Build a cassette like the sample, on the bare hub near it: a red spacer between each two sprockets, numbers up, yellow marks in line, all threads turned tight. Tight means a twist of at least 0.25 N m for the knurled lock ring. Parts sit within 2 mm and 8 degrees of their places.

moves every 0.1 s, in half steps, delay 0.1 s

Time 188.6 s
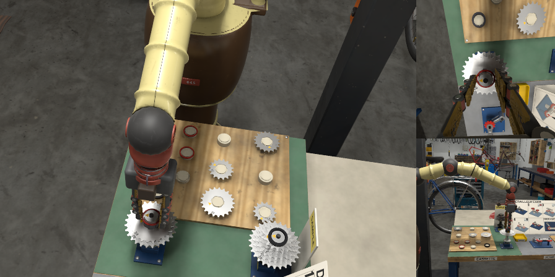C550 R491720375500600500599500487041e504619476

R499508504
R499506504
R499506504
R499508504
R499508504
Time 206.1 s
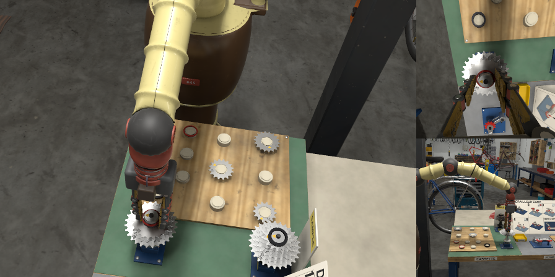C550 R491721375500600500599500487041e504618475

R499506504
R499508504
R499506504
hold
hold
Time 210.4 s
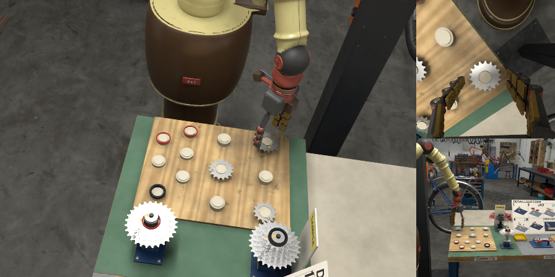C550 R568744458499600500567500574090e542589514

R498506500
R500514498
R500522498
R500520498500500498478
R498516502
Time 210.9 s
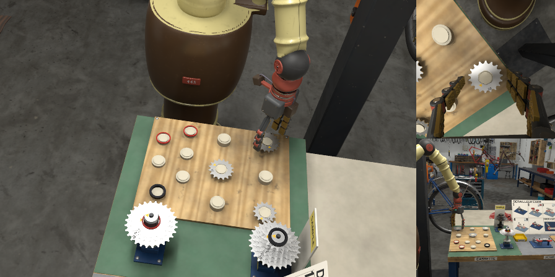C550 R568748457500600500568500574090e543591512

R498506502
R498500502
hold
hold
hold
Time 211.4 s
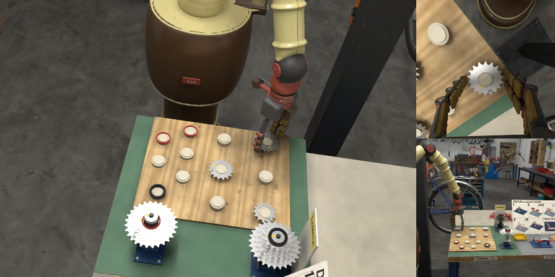C550 R568750457500600500568500574076e544593511

hold
hold
R498498502500500500492
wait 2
R496482501
R490466494500502500500
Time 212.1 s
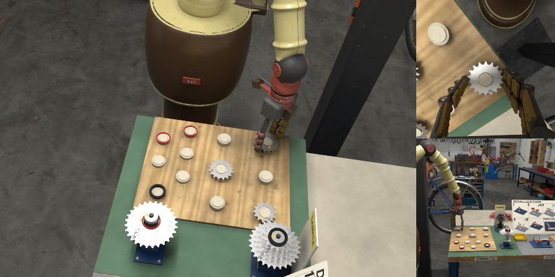C550 R568750457500600500568500574074e544593511

R474444475500512500500
R453430455500522500500
R437426436500538500500
R426432426500550500500
R423440421500554502500
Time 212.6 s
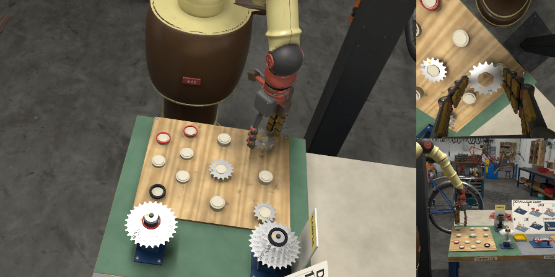C550 R560736448501600500578499562074e536587513

R420444417500556502500
R420450417498556502500
R418452418498556502500
R418454418498554502500
R416456416500554500500
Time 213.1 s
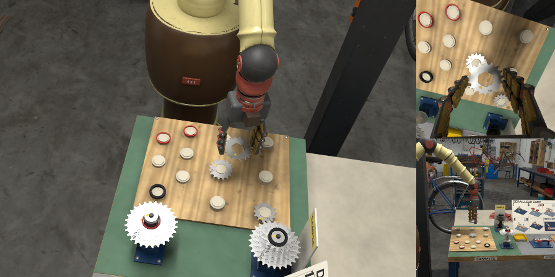C550 R540723427500600500599500517074e526587508

R415462414500556500500
R415466412498556500500
R415468414498554502500
R415470414498554502500
R415476414498554500500
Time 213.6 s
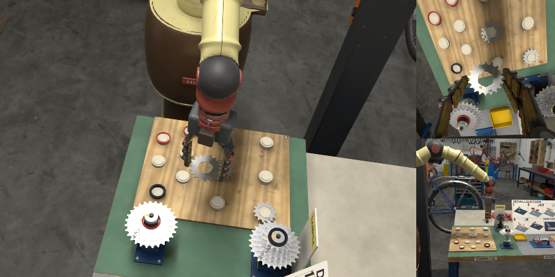C550 R518714403500600501594500467074e517594496

R415484414498556500500
R418494418498556500500
R424504425498554500500
R440518442498546500500
R458526460498538500500
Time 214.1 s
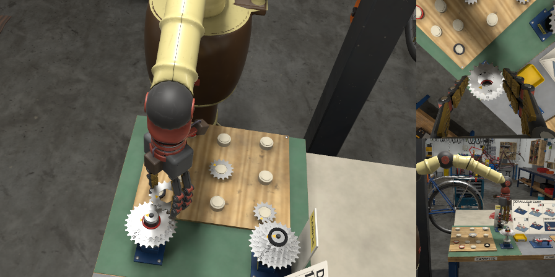C550 R497711381501600501566501425074e507609481

R479526480498528502500
R492520493497520503500
R500508502496510501500
hold
hold
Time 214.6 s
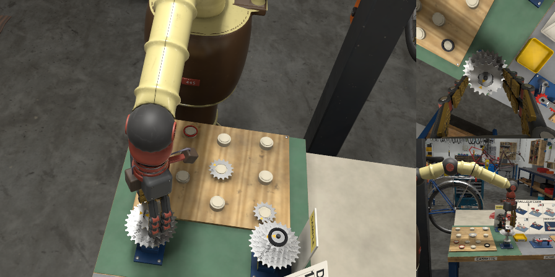C550 R491718375500600500547500412074e504617476

R498500502
hold
hold
hold
R499498504
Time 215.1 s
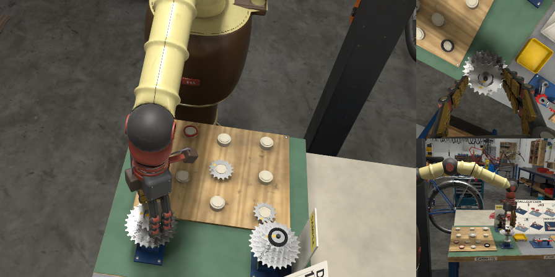C550 R491718375500600500547500412074e504617476

R499502504
R498506502
R498508502
R498508502
R499506504
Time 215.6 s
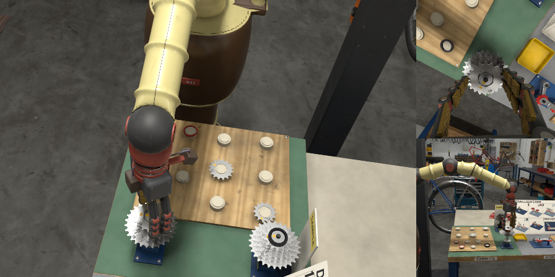C550 R491720375500600500547500412074e504618475

R499506504
R501506504500502500500
R500508502
R498508502500500500500
R498508502
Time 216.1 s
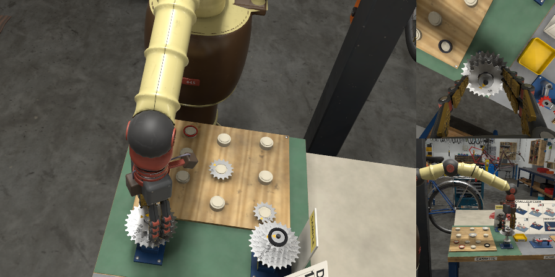C550 R491722375500600500546500411074e504619475

R499504504
hold
hold
R498500502500500500510
R498498502
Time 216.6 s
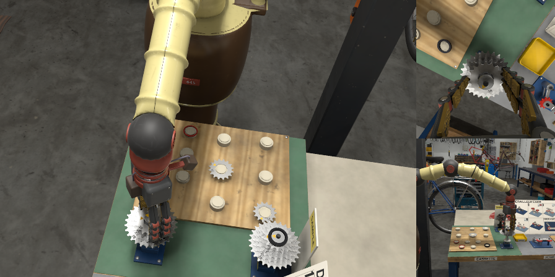C550 R491724375500600500546500411074e504620475

hold
hold
R499496504
hold
hold
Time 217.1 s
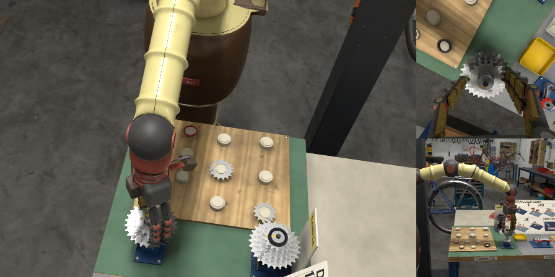C550 R491724375500600500546500411084e504620475

hold
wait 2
R498480502
R499460504
R500436510
R499432525500498500472
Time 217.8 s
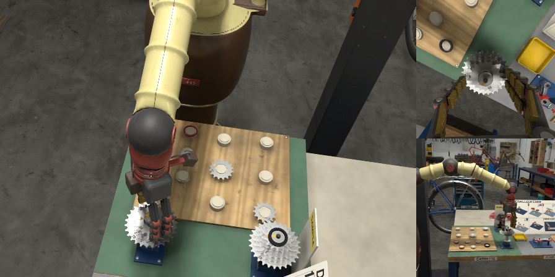C550 R491719375500600500546500411084e504618476

R500448557500492500500
R500476592502484500500
R501502616502472500500
R502520627502464500500
R502536627502460500500
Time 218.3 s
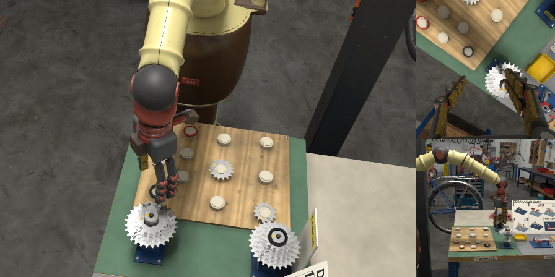C550 R491712395500600499559499420079e505600489

R501544625502460500500
R503548622502460500500
R503550622502460502500
R502552620502460502500
R502556618502460500500
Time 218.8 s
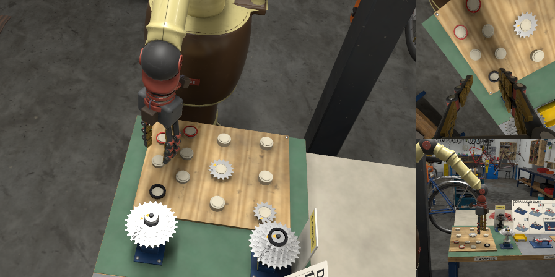C550 R492725427500600499584500446056e505588506

R502558610502460500500
R502558602502462500500
R502552584502466500500
R500544566500472500500
R499532541500478502500
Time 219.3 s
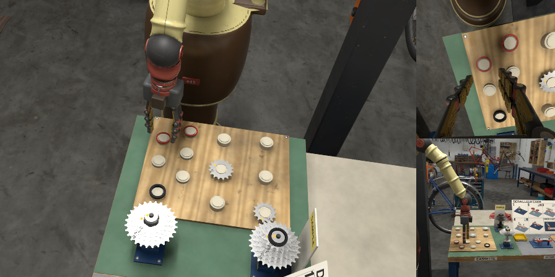C550 R493740453501600500597499478056e505586514

R499520523500484502500
R500508508
hold
hold
Re493496477
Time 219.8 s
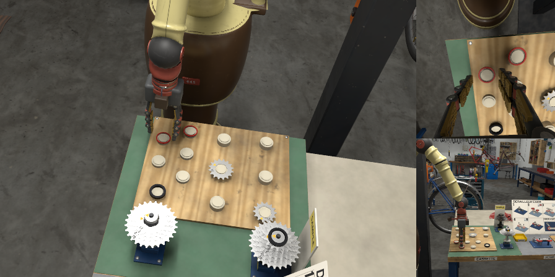C550 R493744457500600500599500487056e504587514

hold
hold
hold
R503508503
R504516501
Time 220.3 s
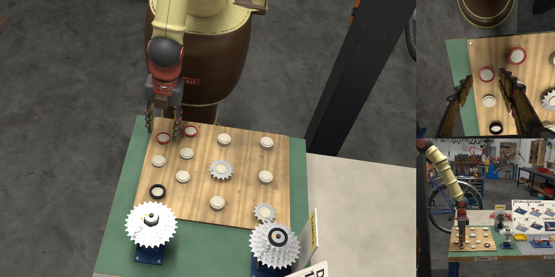C550 R493744456500600500599500487056e504587513

R502524502
R500522500500500500477
R500518502
R500508502
R498502502
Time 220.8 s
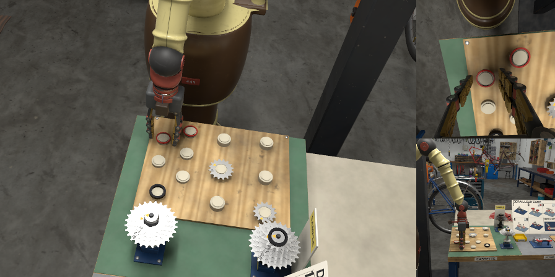C550 R494750456500600500599500487056e504590509

hold
hold
hold
hold
hold
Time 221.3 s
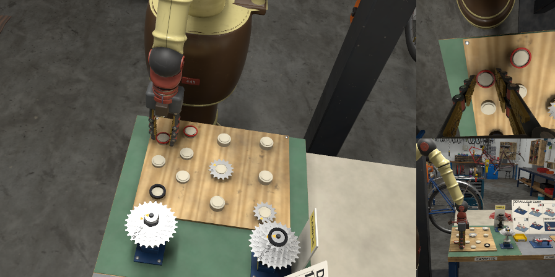C550 R493750456500600500599500487041e504590509

hold
R500482500500500498504
R501464494
R498440474
R497426449
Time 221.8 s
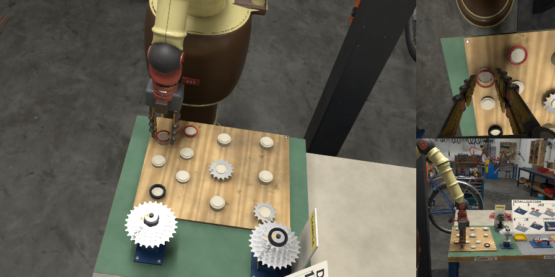C550 R494746455500600500599500487040e504589511

R497422423
R496424407
R496432398
R495436397
R495440395
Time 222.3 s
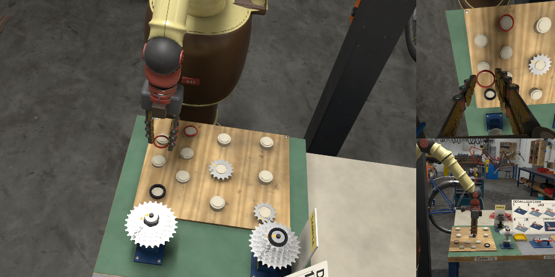C550 R493727433500600501599500487041e505586510

R497444392
R496450390
R496454388
R495460386
R495468386
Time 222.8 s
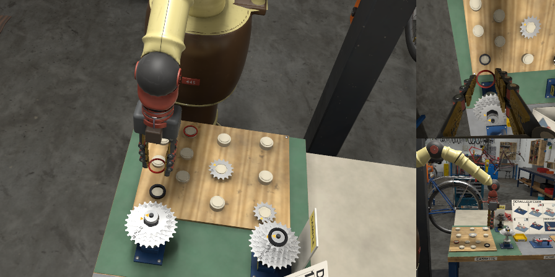C550 R492714403500600501599500487041e505594497

R496480390
R496490400
R495510423
R496524446
R498526472
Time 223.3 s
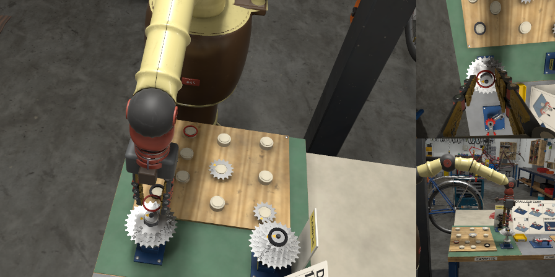C550 R491713378500600501599500486041e504612479

R498518490
R498508502
hold
hold
R498498502500498500500
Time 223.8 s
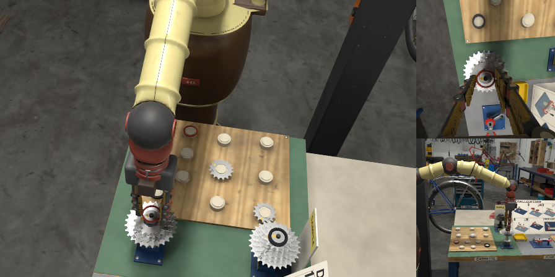C550 R491716375500600500599500486041e504617476

hold
hold
hold
R499498504
R499502504
R498506502
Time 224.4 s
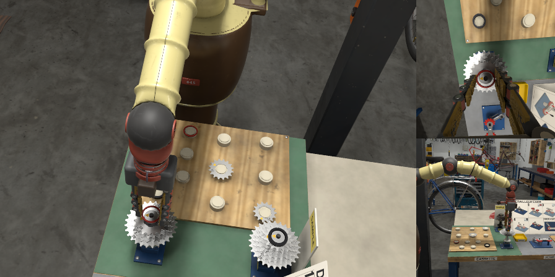C550 R491717375500600500599500487041e504617476

R498508502
R498508502
R498506502
R499506504
R499506504
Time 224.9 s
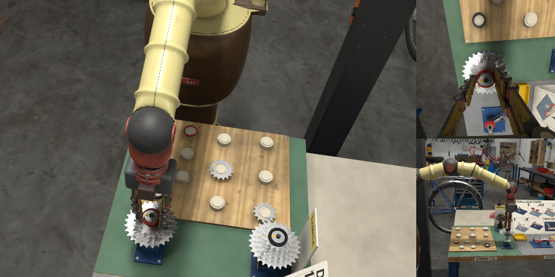C550 R491720375500600500599500487041e504618475

R500508502
R498508502
R498504502
R499500504
hold
hold
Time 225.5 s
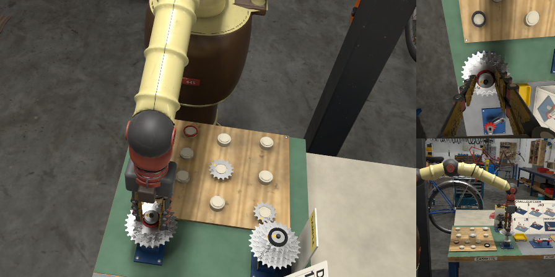C550 R491722375500600500599500487041e504619475

R499498504500500500511
R499496504
hold
hold
hold
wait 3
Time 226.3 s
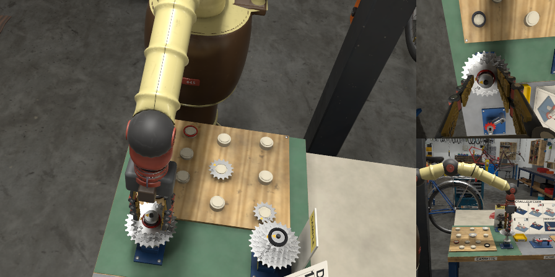C550 R491722375500600500599500487052e504619475

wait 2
R498480502
R501460504500502500530
R507444515500506500500
R519444531500510500500
R544464558500514500500
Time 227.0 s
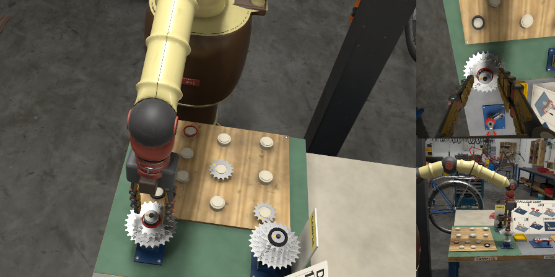C550 R492714376500600500599500484054e504615477

R566488584500520500500
R576514602502522500500
R578526602502522500500
R575538600502522500500
R573546599502522498500
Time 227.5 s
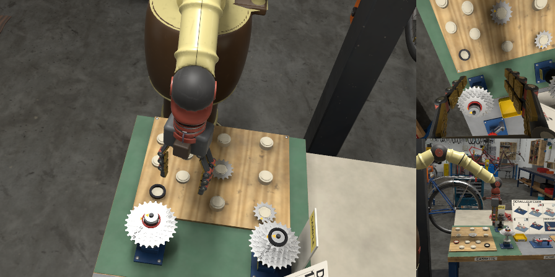C550 R512717401499600500594501465082e514595494

R571552599502522498500
R568556595502522498500
R565562588500522500500
R558566577502522500500
R544564560502518498500
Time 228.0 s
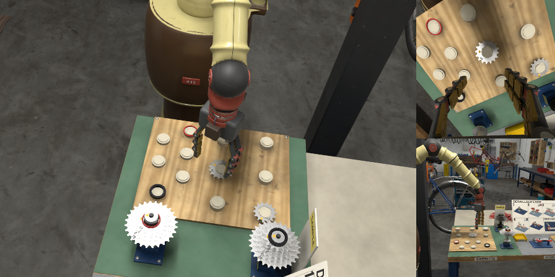C550 R528731423499600499586501449082e521591502

R530556541502514498500
R513542524500512498500
R505528513500508498500
R501510504500504498500
hold
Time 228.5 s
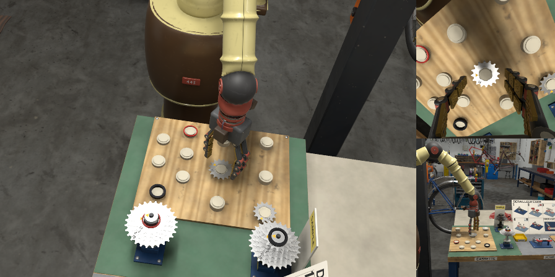C550 R534743430500600500579500439082e525595500

R498496502
hold
hold
R498506502
R499514504
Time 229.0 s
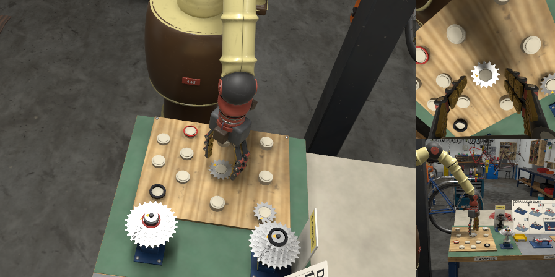C550 R534743430500600500579500439082e525595500

R501522504
R500522502500500500478
R498516502
R498508502
hold
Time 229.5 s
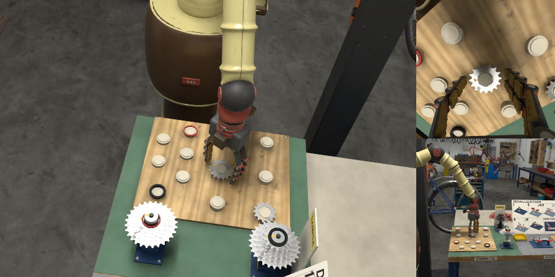C550 R534749430500600501579500439082e526598497

hold
hold
hold
hold
hold
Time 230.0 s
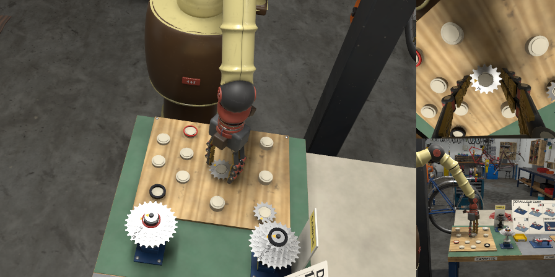C550 R534749430500600500579500439066e526598497

R498496502498500500493
hold
R498496502500500500500
hold
hold
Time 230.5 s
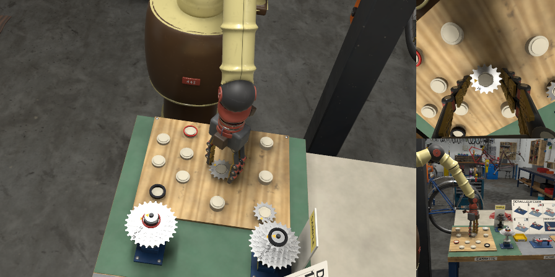C550 R534749431500600500579500439066e526598497

R496482501
R491464496
R476438477500496500500
R461422455500490500500
R447416436500484500500
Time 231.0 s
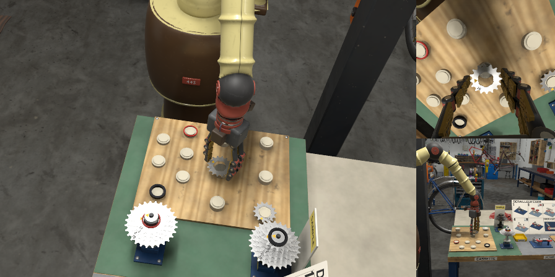C550 R531741427500600500581500441066e524595499

R438420426500480500500
R435424420500480500500
R435428418500478500500
R432434417498478502500
R428438416498478502500
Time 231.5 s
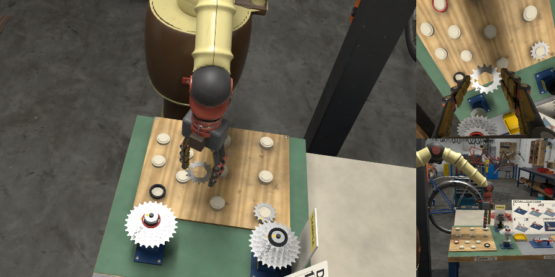C550 R516722406501600501590500457066e516594496

R428444414498478500500
R427452412498478500500
R427470412498478500500
R433488419498478500500
R447514438498482500500
